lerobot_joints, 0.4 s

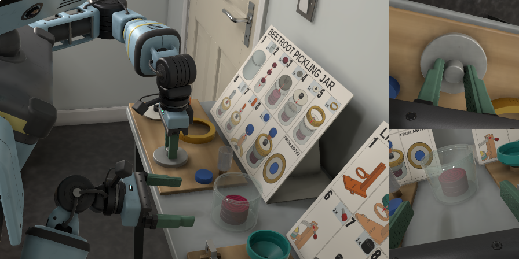R joints 31 9 -54 136 -54 -75 -135, 436 -65 66, 98 -2 -17, -2 -100 -1, 110. L joints 122 40 -97 113 -90 85 -107, 463 159 37, 0 0 -100, -1 100 0, 26. Torso joints 372. Base. Camera 228 -792 690, 25 82 -52, 97 -25 8
{"right_j1.pos": 31.5, "right_j2.pos": 9.4, "right_j3.pos": -54.1, "right_j4.pos": 136.0, "right_j5.pos": -54.1, "right_j6.pos": -74.9, "right_j7.pos": -134.8, "right_grip.pos": 100, "left_j1.pos": 122.5, "left_j2.pos": 39.8, "left_j3.pos": -96.7, "left_j4.pos": 112.9, "left_j5.pos": -89.8, "left_j6.pos": 84.8, "left_j7.pos": -106.6, "left_grip.pos": 24, "t1.pos": 372.3, "forward.pos": 0.0, "left.pos": 0.0, "turn_left.pos": 0.0}

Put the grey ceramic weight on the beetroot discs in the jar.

{"right_j1.pos": 31.4, "right_j2.pos": 9.4, "right_j3.pos": -54.2, "right_j4.pos": 136.1, "right_j5.pos": -54.2, "right_j6.pos": -74.9, "right_j7.pos": -134.8, "right_grip.pos": 100, "left_j1.pos": 123.2, "left_j2.pos": 39.9, "left_j3.pos": -96.0, "left_j4.pos": 113.0, "left_j5.pos": -88.8, "left_j6.pos": 85.6, "left_j7.pos": -106.6, "left_grip.pos": 15, "t1.pos": 372.3, "forward.pos": 0.0, "left.pos": 0.2, "turn_left.pos": 0.0}
